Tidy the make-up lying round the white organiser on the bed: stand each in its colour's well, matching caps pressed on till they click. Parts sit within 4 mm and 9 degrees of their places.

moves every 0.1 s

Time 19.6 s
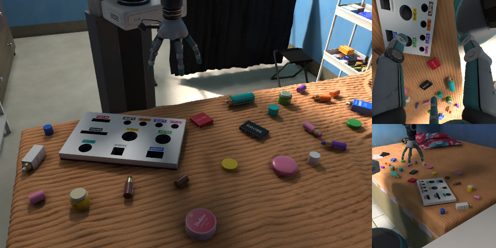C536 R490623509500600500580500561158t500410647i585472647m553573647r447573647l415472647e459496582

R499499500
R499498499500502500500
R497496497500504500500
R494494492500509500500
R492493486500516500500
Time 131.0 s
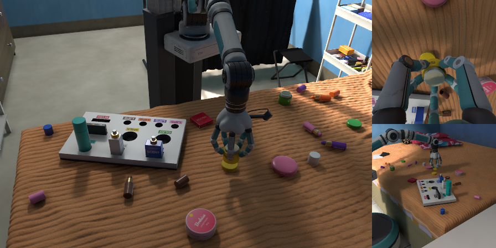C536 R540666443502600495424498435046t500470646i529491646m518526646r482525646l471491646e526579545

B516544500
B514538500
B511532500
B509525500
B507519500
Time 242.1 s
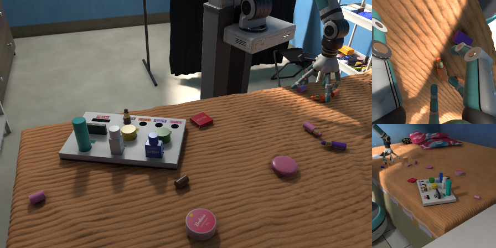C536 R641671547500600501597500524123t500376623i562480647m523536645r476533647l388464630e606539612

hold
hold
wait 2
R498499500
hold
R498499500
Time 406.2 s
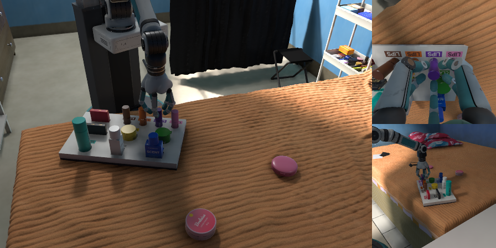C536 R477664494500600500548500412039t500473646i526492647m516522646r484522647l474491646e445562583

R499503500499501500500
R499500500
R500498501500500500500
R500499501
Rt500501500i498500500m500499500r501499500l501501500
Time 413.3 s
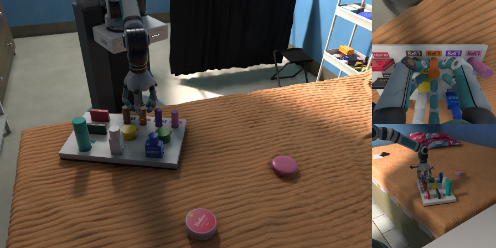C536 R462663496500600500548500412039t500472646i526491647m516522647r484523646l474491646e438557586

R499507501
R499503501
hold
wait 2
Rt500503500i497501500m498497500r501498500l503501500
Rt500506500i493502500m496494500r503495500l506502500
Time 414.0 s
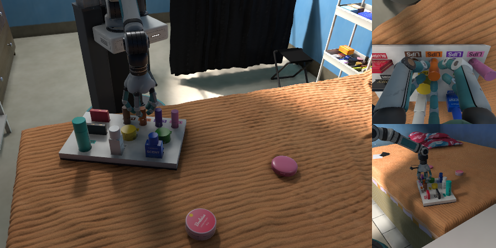C536 R462664496500600500548500412037t500474646i525492647m515521647r484522646l475492646e438557585

Rt500510500i490503500m494492500r505492500l509503500
Rt500505500i495502500m497496500r506492500l504502500
Rt500505500i494502500m497495500r503496500l505502500
Rt500501499i498501499m499498499r501500499l501500499
Rt500511494i484505491m491487491r508489492l514505492
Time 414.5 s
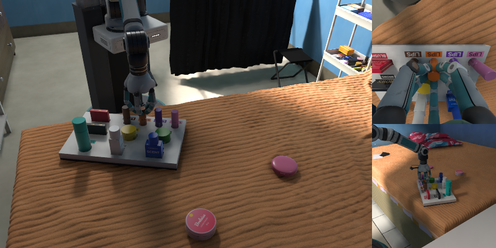C536 R462664496500600500548500412024t500480647i518494647m511516647r488516647l481494647e438557585

Rt500519488i473509481m483478481r516478482l526508482
R500502501t500522486i469510477m481474477r518474478l530510478
R500506501t500524485i468510475m481473476r519473477l531510477
R500508501t500525484i466509473m480472474r520472475l532512475
R499512501t500525483m480471473r520472474l533512474
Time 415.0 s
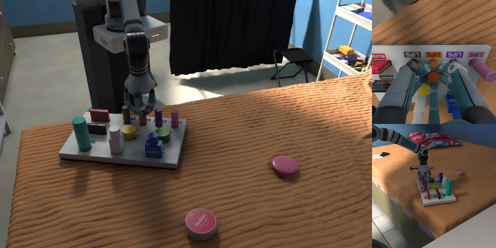C536 R462665496500600500548500412019t500483645i516496645m510514645r489515645l483494645e438558585

R499513501
R499512501i466510473
R499509501t500525483i466510472m479471472r521471473l533512473
R499503502
R499497501t500526482i465510471m479470471r521471472l534512472
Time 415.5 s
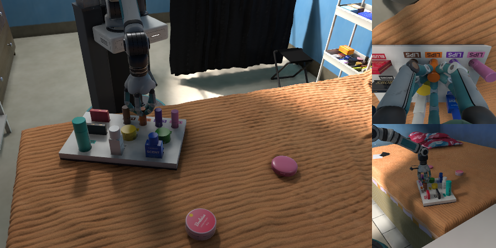C536 R462665496500600500548500412019t500483645i516496645m509514645r490515645l483494645e439558585

R499491501
R499488501
hold
hold
hold
hold
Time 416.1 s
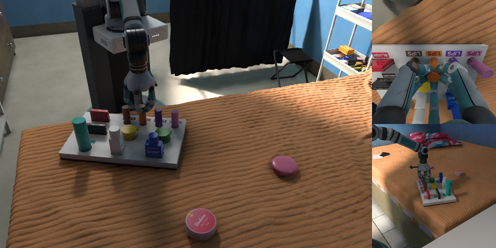C536 R462662496500600500548500412019t500483645i516496645m509514645r490515645l483494645e438557586

R500502500
R500504500
R499505501
R499505501
hold
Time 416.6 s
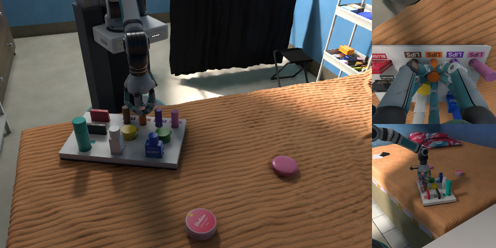C536 R462665496500600500548500412019t500483645i516496645m509514645r490515645l483494645e438558585

hold
R500499501
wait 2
Rt500517490i475507483m485479483r515479484l524509484
Rt500504498i493502497m496494497r504495497l506502497
Rt500499500i501500500m500500501r500501500l500500501
Rm500501500l499500500
Rt500500499i500500499m500500499r500500499
Rt500500499i500500499m500500499r500500499l500500499
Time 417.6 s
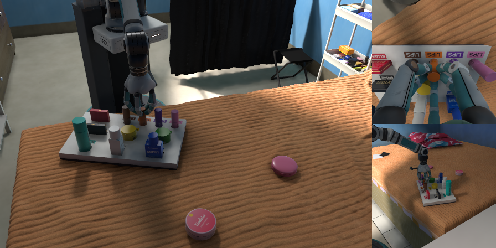C536 R462665496500600500548500412024t500480645i519495646m511516646r488517646l481493646e438558585

Rt500497499i502499499m502502499r499502499l498499499
Ri503499499r498502499l497499499
Rm502502499
Rt500499501i503499501m502502501r499501501
R499497500t500498501i502498501m502502501r499501501l498500501
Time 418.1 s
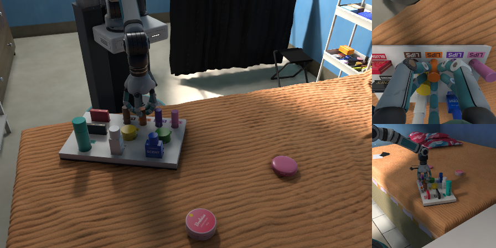C536 R462665496500600500548500412030t500477645i522494645m513519645r486519645l478492645e438558585

R499492500t500498501i502498501r499501501
R500486501t500498501r499501501l498500502
R499477501i501499501m501501501
R495473501500501500500t500499501r499501501
R484476502500504500500
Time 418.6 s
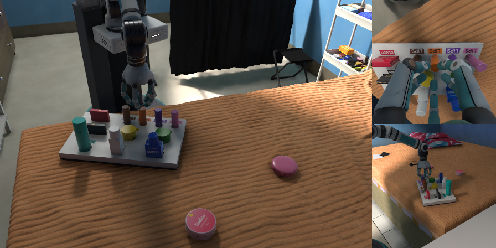C536 R460655496500600500546500411034t500475647i524492647m515520647r485520646l476492647e437555588

R475486503500507500500
R469499504500509500500
R470508505500509500500
R480511504500506500500
R492509502500503500500
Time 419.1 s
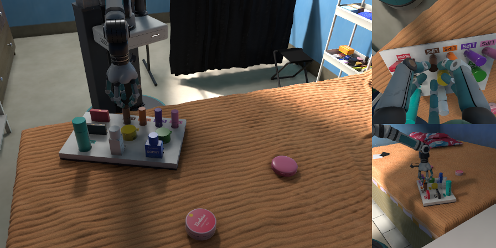C536 R447657498500600500534500406035t500475647i524492647m515520647r485520646l476492647e432551590

R498505501
hold
hold
R499503501i501500500
R499507501t500497500i503499500m502502500r499502500l498499500
R499511501
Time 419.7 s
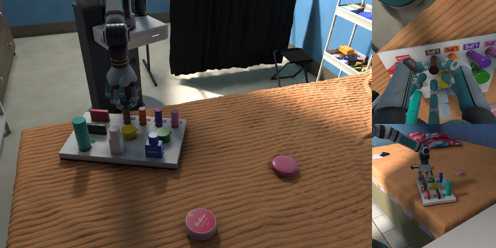C536 R447659498500600500533500406035t500474647i525492647m515521647r485520646l476492647e432552589

R499512501t500498500i502499500r499502500
R500510501
R500507500l499500500
R500503500
R499500501500500500500
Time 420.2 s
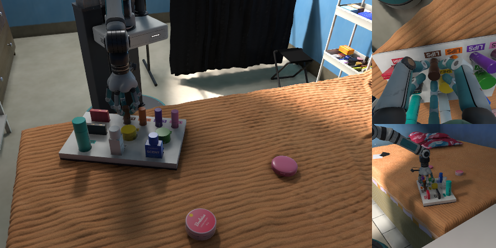C536 R447664498500600500533500406040t500472647i526491647m517522647r484522647l474491647e432554587

R500499501
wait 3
R499499501t500504500i497501500m497497500r502497500l504501500
Rt500507500i493502500m495494500r504494500l507503500
Rt500510500i490503500m494491500r506492500l510504500
Rt500506500i495502500m496495500r503496500l506502500
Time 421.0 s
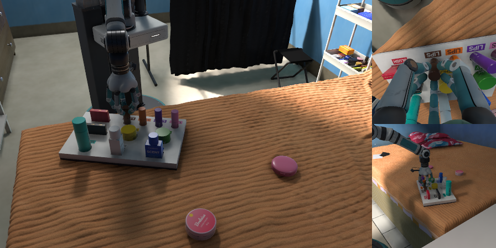C536 R446664498500600500533500406028t500478647i521493647m513518647r487518647l479493647e432554587

Rt500505500i494502500m497495500r503496500l505502500
Rt500509495i487504493m491488492r508489493l513504493
Rt500518488i476508483m484478482r515479483l524508483
Rt500518488i476508482m484478481l524508482
R500502501t500511493i485504490m490486489r510488491l515505490
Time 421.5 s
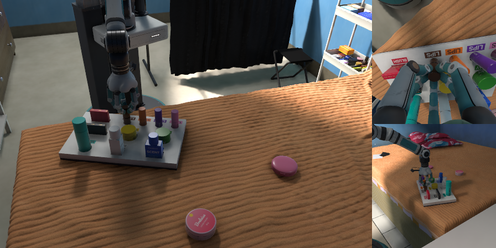C536 R447664498500600500533500406020t500482646i518495646m511515646r489514645l484495646e432554587

R500506501t500511494i483504490m489485489
R500508500t500514492i480505488m488482486r513486488l518506488
R499512501t500518489i475507483m484478482r516481483l524508483
R499513501t500521487i471508479m482474478r518477480l528510480
Rt500524483i467510474m479471473r520473475l532511474
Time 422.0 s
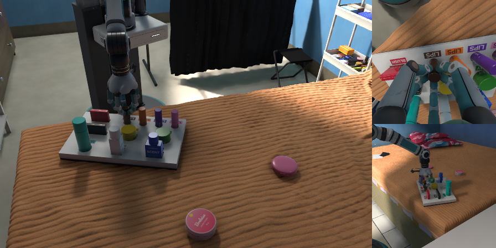C536 R447666498500600499533499406020t500482645i518495645m511514645r489514645l484495645e432555586

R499508502t500525482i466511472m478470471r521472473l533511472
R499502502t500526482i465511472m478470470r521472472l534511472
R500496501t500526481i464511470m477469468r522471470l535511470
R500490501t500527481i463511469m477468467r523470469l536512469
R499488501t500525483i465510472m478470471r522473473l533511472
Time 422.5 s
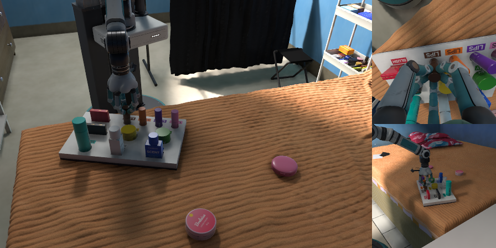C536 R447664498500600500533500406019t500483645i518496645m510515645r489513645l484495644e432554587

Rt500520488i471507480m482475479r518478480l527510480
R499497501t500519488i472507481m483475479r518479481l526509481
hold
Rm483476480r517479482
R500500501
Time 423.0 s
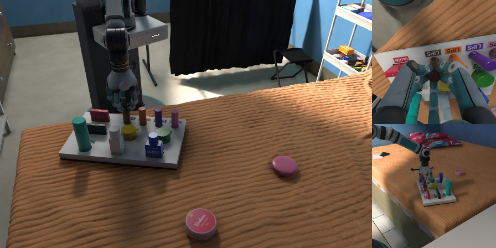C536 R446662498500600500533500406020t500483645i518495645m511515646r489513645l484495645e432553588

R500502501
R500505501
R500506501t500519488i473508481l525509482
R500505501
hold
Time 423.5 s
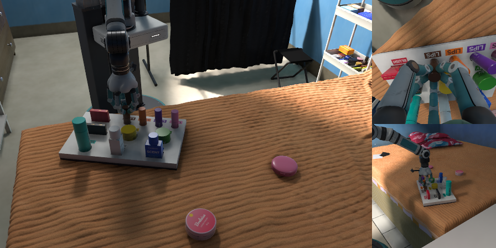C536 R447665498500600500533500406020t500483645i518495645m511515646r489513645l484495645e432554587

R499500500
hold
hold
Rt500515492i479506487m487482487r513484488l520507488
Rt500505497i492502496m495493496r505494496l507503496
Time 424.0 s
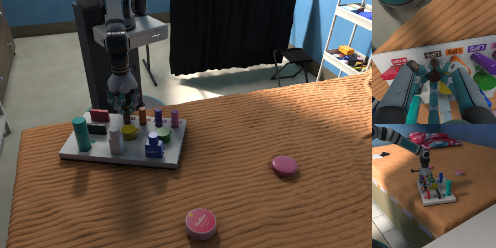C536 R446665498500600500533500406020t500482645i518495645m511515646r489514645l484495645e432554587

Rt500499500i501500500m501500500r501500500l500500499
R500500501r500500499l500500499
R500500501m500500499r500500499l500500499
Rt500500499i500500499m500500499r499500499l500500499
Rt500498500i502499500m501502500r498502500l498499500
Rt500497500i503499500m502503500r498503500l497499500
Rt500497500i503499500
